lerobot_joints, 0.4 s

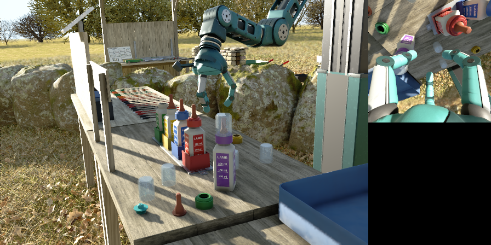R joints -19 38 70 9 -78 164, 582 187 1036, -11 -8 -99, -80 -58 14, 62, tips 0 -40 152, 34 20 153, -34 20 153. Torso joints 835. Base. Camera 1016 1096 1250, -34 -90 -26, -93 36 -5
{"j1.pos": -19.3, "j2.pos": 38.4, "j3.pos": 70.1, "j4.pos": 9.0, "j5.pos": -77.7, "j6.pos": 163.7, "grip.pos": 42, "thumb_x.pos": 0.0, "thumb_y.pos": -39.5, "thumb_z.pos": 152.3, "index_x.pos": 34.1, "index_y.pos": 19.7, "index_z.pos": 152.6, "middle_x.pos": -34.1, "middle_y.pos": 19.7, "middle_z.pos": 152.9, "t1.pos": 835.3, "forward.pos": 0.0, "left.pos": 0.0, "turn_left.pos": 0.0}

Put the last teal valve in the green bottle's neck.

{"j1.pos": -19.0, "j2.pos": 39.2, "j3.pos": 67.8, "j4.pos": 9.3, "j5.pos": -76.4, "j6.pos": 163.2, "grip.pos": 42, "thumb_x.pos": 0.0, "thumb_y.pos": -39.7, "thumb_z.pos": 152.3, "index_x.pos": 33.6, "index_y.pos": 18.9, "index_z.pos": 151.9, "middle_x.pos": -33.5, "middle_y.pos": 19.5, "middle_z.pos": 152.8, "t1.pos": 835.3, "forward.pos": 37.1, "left.pos": 0.0, "turn_left.pos": 0.0}
